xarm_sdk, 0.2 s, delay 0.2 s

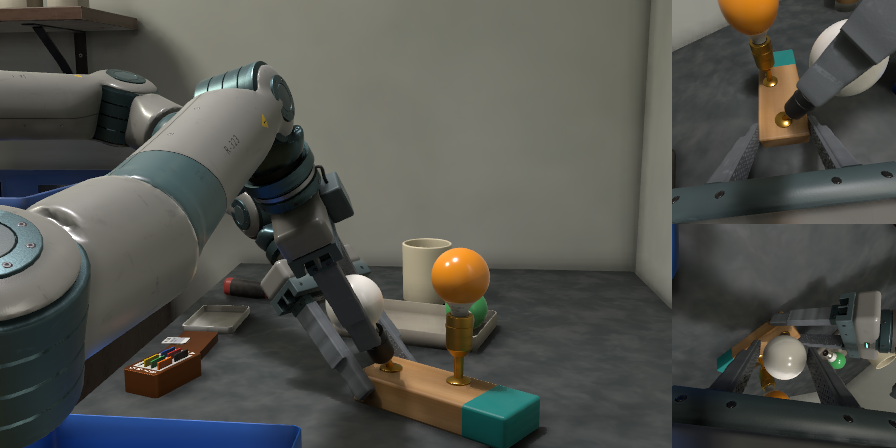R 689 184 115, 39 43 -82, -15 90 40, 71. L 719 235 25, 55 -49 -68, -66 -75 0, 72. Camera 669 -603 345, 0 98 -17, 100 0 -1
right.set_servo_cartesian([688.8, 184.4, 115.1, 153.7, 24.4, 177.6])
right.set_gripper_position(474)
left.set_servo_cartesian([719.1, 235.1, 24.9, 179.7, -47.1, -41.3])
left.set_gripper_position(477)

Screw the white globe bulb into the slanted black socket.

right.set_servo_cartesian([689.7, 185.1, 114.7, 188.0, 34.2, 242.5])
left.set_servo_cartesian([719.8, 236.1, 23.9, 179.9, -47.0, -41.2])
left.set_gripper_position(388)
